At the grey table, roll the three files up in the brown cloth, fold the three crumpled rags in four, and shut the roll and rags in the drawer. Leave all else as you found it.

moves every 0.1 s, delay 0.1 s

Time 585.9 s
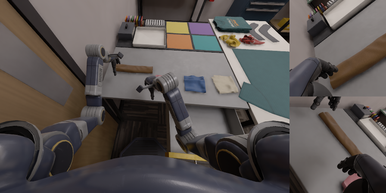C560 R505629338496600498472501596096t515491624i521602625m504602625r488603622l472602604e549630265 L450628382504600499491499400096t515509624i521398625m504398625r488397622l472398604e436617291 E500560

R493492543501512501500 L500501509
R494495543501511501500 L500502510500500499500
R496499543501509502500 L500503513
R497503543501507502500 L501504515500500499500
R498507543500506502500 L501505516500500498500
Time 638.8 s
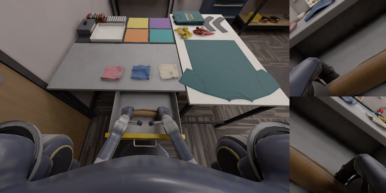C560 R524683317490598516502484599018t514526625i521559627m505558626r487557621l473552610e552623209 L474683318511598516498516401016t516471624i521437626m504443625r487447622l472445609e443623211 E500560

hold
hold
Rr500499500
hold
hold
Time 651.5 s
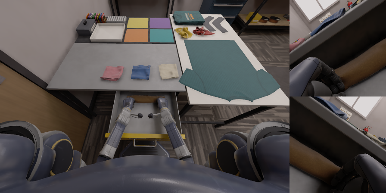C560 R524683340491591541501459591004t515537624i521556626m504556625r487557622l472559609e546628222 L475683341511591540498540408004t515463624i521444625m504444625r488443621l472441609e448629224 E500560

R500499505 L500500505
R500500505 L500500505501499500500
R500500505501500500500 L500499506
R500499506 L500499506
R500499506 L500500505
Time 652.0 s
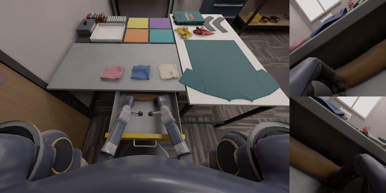C560 R524683344491591541501459591004t515537624i521556626m504556625r487557622l472559609e546629225 L475683345511591541499541409004t515463624i521444625m504444625r488443621l472441609e448630227 E500560

R499499505 L500500505
R500499504 L500499504501500500500
R500500503 L500499502
R500500500501500500500 L500499501
hold
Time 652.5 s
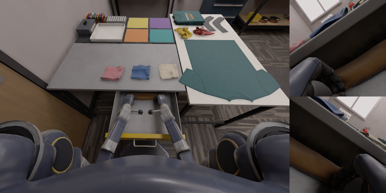C560 R524683347491590542501458591004t515537624i521556626m504556625r487557622l472559609e547630228 L475683347511590542499542409004t515463624i521444625m504444625r488443621l472441609e448630229 E500560

hold
R500499500
hold
R500499497 L500499497
R500499494499500500500 L500499494
R500498490498500500500 L500498490499501500500
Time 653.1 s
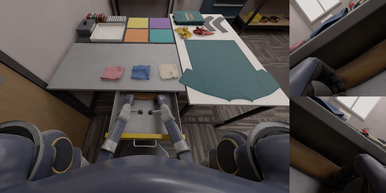C560 R524683346491590542501458591005t515537624i521556626m504556625r487557622l472559609e547630227 L475683347511590542499542409004t515463624i521444625m504444625r488443622l472441609e448630229 E500560

R500497487498500501500 L500497486498500500500
R500495484498500500500 L500496483497500500500
R500493482497500500500 L500494482497500500500
R500490482496500500500 L500489483496500500500
R500485485496500500500 L500484485495500500500
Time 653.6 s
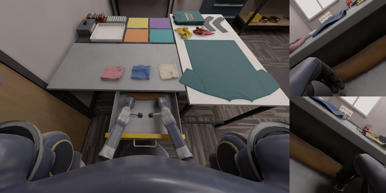C560 R524681338490592537502462593005t515537624i521556626m504557625r487557622l472559609e547628221 L475681338511592537499538407004t515463624i521444625m504444625r488443622l472441609e447628222 E500560

R500479488495500500500 L500480487495500500500
R500476489494500500500 L500477489495500500500
R499477491495500500500 L500477491495500500500
R499480492495500500500 L500479492495500500500
R500485494 L500485494
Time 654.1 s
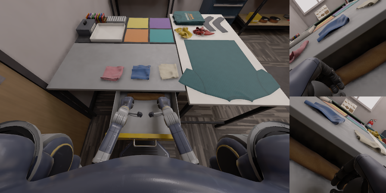C560 R524669331490595529502471596005t515537624i521556626m504557625r487557622l472559609e551626216 L474669332511595528499529404004t515463624i521444625m504444625r488443622l472441609e444627218 E500560

R500491496498500500500 L500491497498500500500
R500496498 L500496498
hold
hold
hold
R501495500499499499500 L499495501499502501500
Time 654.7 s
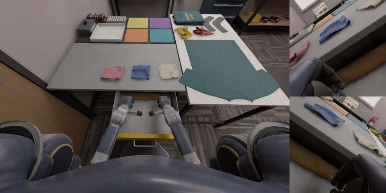C560 R524666330490596526502474597005t515537624i521556626m504557625r487557622l472559609e551626216 L475666331511596525499526403004t515463624i521444625m504444625r488443622l472441609e444627218 E500560

R502488502498497498500 L498488502498503502500
R503479503497494497500 L498478503497505504500
R504471505496492495500 L496471505496508505500
R506466507495490494500 L495466507495511506500
R508465509494488494500 L494465509494513506500
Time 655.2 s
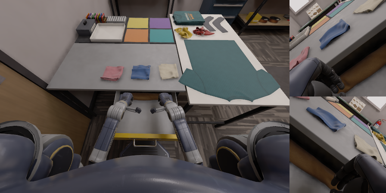C560 R526657331493598521493479597005t515537624i521556626m504557625r487557622l472559609e552628222 L473657332508598520489521403004t515463624i521444625m504444625r488443622l472441609e443629224 E500560

R510469512494485495500 L493469512494514505500
R511475516495484497500 L491475515495515504500
R513480519496484498500 L491481517496517503500
R514484521497483498500 L490484518497517502500
R514486521497482498500 L490485519497517502500
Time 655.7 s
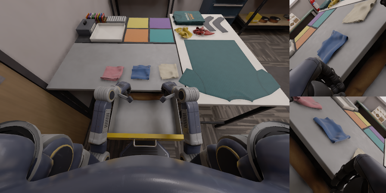C560 R532642339497599510464490593005t515537624i521556626m504557625r487557622l472559609e550633244 L469642339503600509461510409004t515463624i521444625m504443625r488443622l472441609e444633246 E500560

R514486521497483498500 L490486519497517502500
R515486521497483498500 L489486520497517502500
R515486521497483498500 L490486519497518502500
R514487521497483498500 L490487518497518501500
R514488520498483498500 L490488518498517501500
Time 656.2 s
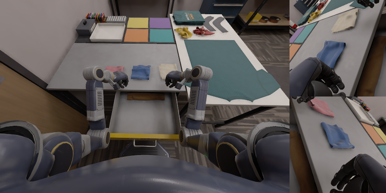C560 R540635350498600503435497576005t515537624i521556626m504557625r487557622l472559609e553629270 L463635350501600503432503427004t515463624i521444625m504443625r488443622l472441609e442629270 E500560

R514491519499482499500 L491491517499517501500
R514494518499482500500 L491494516499517501500
R515495517500483500500 L491496515499517501500
R515496516500483500500 L491496515500518500500
R514497516500482500500 L491497514501518500500
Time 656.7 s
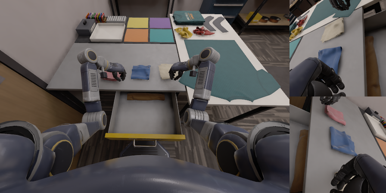C560 R548630361500600500413500550005t515537624i521556626m504557625r487557622l472559609e560619288 L458630359499600499412499453004t515463624i521444625m504443625r488443622l472441609e437620287 E500560

R514497517501482500500 L491497514500517500500
R515497517501483500500 L491497515500517500500
R514497516500483500500 L492497515501517500500
R513497514500484499500 L493497512500516500500
R510497512501487500500 L493497510500513500500
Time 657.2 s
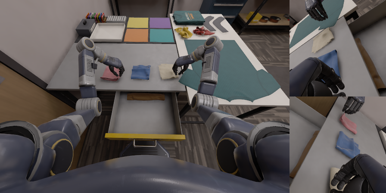C560 R556629371499600499402500518005t515537624i521556626m504557625r487557622l472559609e567605301 L453629368500600500401500486004t515463624i521444625m504443625r488443622l472441609e432609299 E500560

R507498508501491500500 L495498507501509500500
R505498504501494500500 L497499503500506500500
L498499501
hold
hold
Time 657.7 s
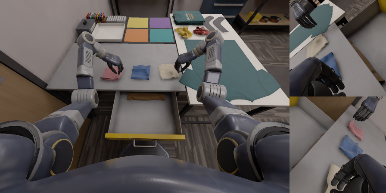C560 R560628375499600500400499501005t515537624i521556626m504557625r487557622l472559609e570595307 L451628372500600499400500502004t515463624i521444625m504443625r488443622l472441609e430602305 E500560

hold
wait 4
Lt500501500i500497501
Lt499511502i501485503m500492502r500504497l501501500
Lt500526503i502472503m500477504r502516483l505510493
Lt500540500i502464500m501465502r502520463l509521476
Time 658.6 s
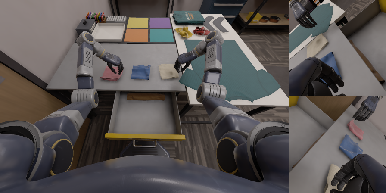C560 R560628375499600500400499502005t515537624i521556626m504557625r487557622l472559609e570595307 L451628372500600500400500502019t515470626i522434628m504438627r488447619l473442609e430602305 E500560

Lt501534497i502467496m502466499r503509457l506517463
Lt500523496i501479496r500501469l502506462
Lt500511497m501485497l499498479
Lm501492498l499498492
Lr500499496l500500496
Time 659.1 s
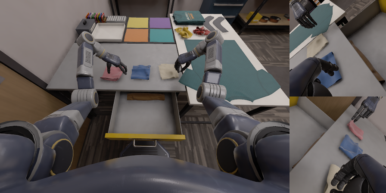C560 R560628375499600500400499502005t515537624i521556626m504557625r487557622l472559609e570595307 L451628372500600500400500502096t515511623i524395625m506396626r490461570l479461563e430602305 E500560

hold
hold
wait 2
Rt500495501i501507502m500503501r500499499
Rt500480503i501521503m500515503r501491492l502496498
Rt500466502i502538501m501533503r503480473l507483486
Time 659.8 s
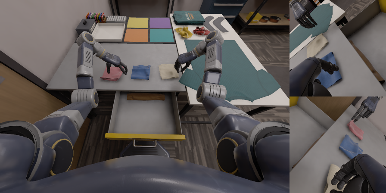C560 R560628375499600500400499502011t515534625i521561627m504559626r487556621l473559609e570595307 L451628372500600499400500502096t515512623i524396625m506394625r490460567l479461559e430602305 E500560

Rt501462498m502536501r503483456l508478467
Rt501471495i501525495m502531497r501496461l503487458
Rt500483496i501514496m501518496r500503478
Rl499504487
Rm500503499r500500498l500502496
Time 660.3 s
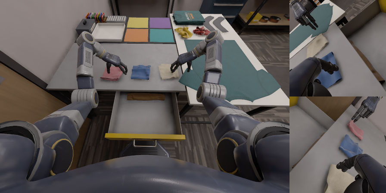C560 R560628375499600500400499502096t515489623i523602626m506604626r490540570l479538564e570595307 L451628372500600500400500502096t515512623i524396625m506394625r490460567l479461559e430602305 E500560

Ri500503499r500500498l500501497
Rm500501500r500501497
Rr500500498
Rr500500498 B501500500
B507499500
B519498499
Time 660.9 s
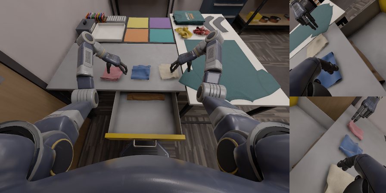C560 R560628375499600500400499502096t515487623i524605624m506606625r490540567l479539560e570595307 L451628372500600500400500502096t515512623i524396625m506394625r490460567l479461559e430602305 E500560

B530497498
L501502503 B537497497
L501501501500500500500 B536497497
B530498498
B518498499
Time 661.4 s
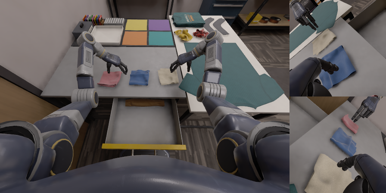C561 R560629375500600500400500502096t515487623i524605624m506606625r490540566l479539560e570595306 L451629372500600499400500502096t515512623i524396625m506394625r490460567l479461559e430601304 E500560

hold
hold
hold
hold
R499502502
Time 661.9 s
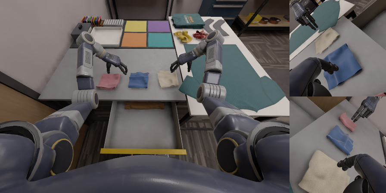C560 R560628375499600501400499502096t515487623i524605624m506606625r490540566l479539560e570596308 L451628372500600500400500502096t515512623i524396625m506394625r490460567l479461559e430602306 E500560

hold
hold
hold
hold
hold
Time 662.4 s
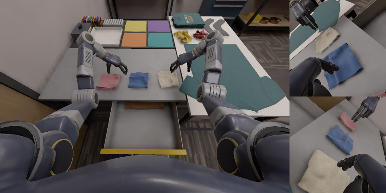C560 R560628375500600500400500502096t515487623i524605624m506606625r490540566l479539560e570595307 L451628372500600500400500502096t515512623i524396625m506394625r490460567l479461559e430602305 E500560

hold
hold
hold
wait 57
Rt500501500i500499500m500499500
R500501499t500509502i500491501m500490500
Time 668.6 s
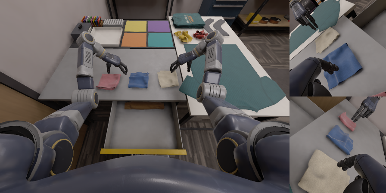C560 R560629375499600500400499502096t515487623i524605624m506606625r490540566l479539560e570595307 L451628372500600500400500502096t515512623i524396625m506394625r490460567l479461559e430602305 E500560

R500503499500500501500t500514501i500488500m500488500
R499504500t500514501i500490499m500488500
R499506500500500501500i500490499m500488500
R500506500500500502500i500487500m500488500
R500506500500500502500t500503498i500487500m500488500
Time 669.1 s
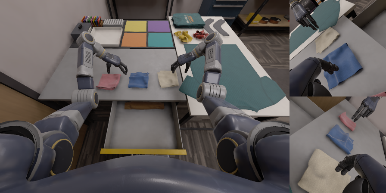C560 R560631376498600500400498502071t515504626i523590625m506590625r490540566l479539560e570595307 L451628372500600500400500502096t515512623i524396625m506394625r490460567l479461559e430602305 E500560

R500506500501500502500t500509499i500487500m500488500
R499507500t500511500i500495500m500490500
R499507500500500501500t500512500i500496500m500495500
R499506500500499502500t500501500i500499500m500499500
R500506500500499502500t501508499i500494499m500495499r500501498l500500498
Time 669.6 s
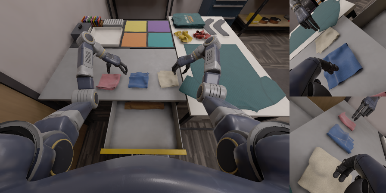C560 R559635376495600500400495502043t515515624i523574625m506573625r490540566l479539560e570595307 L451628372500600500400500502096t515512623i524396625m506394625r490460567l479461559e430602305 E500560

R500506500500500502500t500504500i500499500m500499500r500501500l500499500
R500506500t500504500r500500501
R500506500500500501500t500505499i500498500m500498499r500500501l501500500
R499506500500500502500t501513498i500493499m500493498r500500497l501500498
R499506500t500501500i501500500m500499500r499500500l500501500
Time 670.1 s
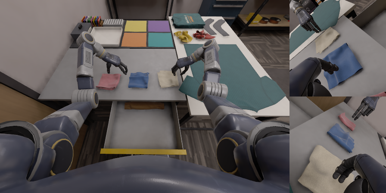C560 R559639377492600500400492501034t515522624i523571625m506571625r490540566l479539560e570593308 L451628372500600500400500502096t515512623i524396625m506394625r490460567l479461559e430602305 E500560

R500506500t499496501i500504501m500504501r500500501l500500501
R500506500i500505501
R499507499t500497501
R499507499
R499507499
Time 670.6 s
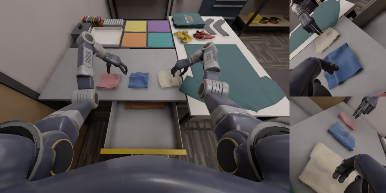C560 R559643378490600500400490501035t515522624i524572625m506572625r490540566l479539560e571592309 L451628372500600500400500502096t515512623i524396625m506394625r490460567l479461559e430602305 E500560

R499506499
R500506499
R500506499
R499504498
R499502498
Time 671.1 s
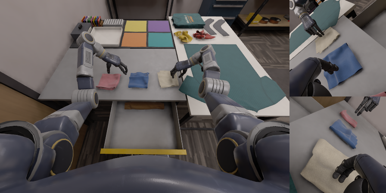C560 R559647378490600500400490501035t515522625i524572625m506572625r490540566l479539560e571590310 L451628372500600500400500502096t515512623i524396625m506394625r490460567l479461559e430602305 E500560

R499501498500500501500
hold
R500499498
hold
hold
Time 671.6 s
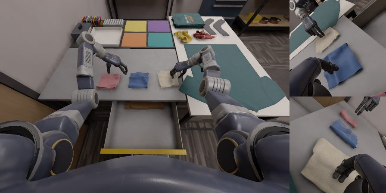C560 R559648379489599500401489501035t515522625i524572625m506572625r490540566l479539560e571589310 L451628372500600500400500502096t515512623i524396625m506394625r490460567l479461559e430602305 E500560

hold
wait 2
R499498497
hold
hold
R499499497
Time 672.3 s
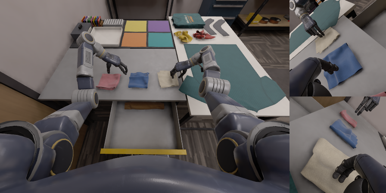C560 R559648378489599500401489501035t515522625i524572625m506572625r490540566l479539560e571590310 L451628372500600500400500502096t515512623i524396625m506394625r490460567l479461559e430602305 E500560

hold
hold
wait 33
R500498498 L500501499
Re500507500 L500506499e500505501
Re500515499 L500511499e500511501
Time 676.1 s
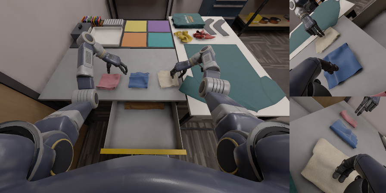C560 R559647378489599500401489501035t515522625i524572625m506572625r490540566l479539560e571590310 L451629372500600500400500502096t515512623i524396625m506394625r490460567l479461559e430602305 E500560

Re500516500 L500513499e500513501
Re500513501 L500513499e500512501
Re500511501 L500512498e500512501
R499500498 L500509498e500508501
Le500503501
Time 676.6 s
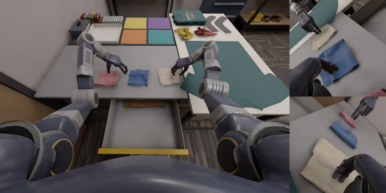C560 R559640378489599500401489501035t515522625i524572625m506572625r490540566l479539560e571591309 L451628372500600500400500502096t515512623i524396625m506394625r490460567l479461559e430601305 E500560

hold
R500499498
hold
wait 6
R499500498
R499501498
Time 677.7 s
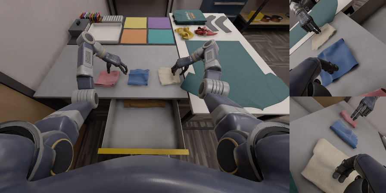C560 R559639378489599500401489501035t515522625i524572625m506572625r490540566l479539560e571591309 L451628372500600500400500502096t515512623i524396625m506394625r490460567l479461559e430602305 E500560

R499501499
R499501499
R500501498
R500502498
R499502498
